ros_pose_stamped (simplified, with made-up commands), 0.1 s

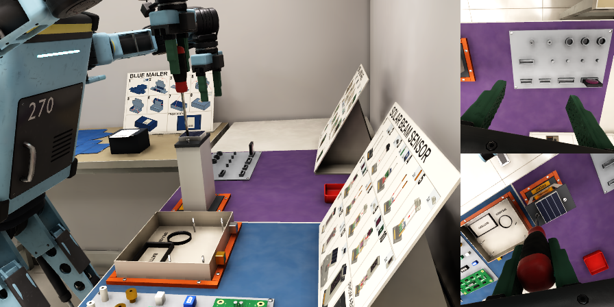R 418 22 352, 1 -1 -100, 29 96 0, 29. L 408 323 243, 1 1 -100, 25 97 1, 76. Base. Camera 723 -927 428, -21 94 -28, 98 19 -9
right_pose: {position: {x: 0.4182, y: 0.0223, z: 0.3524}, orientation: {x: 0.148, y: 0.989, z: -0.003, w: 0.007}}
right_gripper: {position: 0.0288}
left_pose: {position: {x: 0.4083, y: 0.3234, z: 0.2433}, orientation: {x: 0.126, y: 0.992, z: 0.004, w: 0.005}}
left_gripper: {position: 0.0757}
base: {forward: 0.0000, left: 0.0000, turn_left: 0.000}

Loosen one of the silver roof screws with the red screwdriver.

right_pose: {position: {x: 0.4183, y: 0.0223, z: 0.3524}, orientation: {x: 0.370, y: 0.929, z: 0.000, w: 0.005}}
right_gripper: {position: 0.0003}
left_pose: {position: {x: 0.4082, y: 0.3235, z: 0.2429}, orientation: {x: 0.126, y: 0.992, z: 0.004, w: 0.005}}
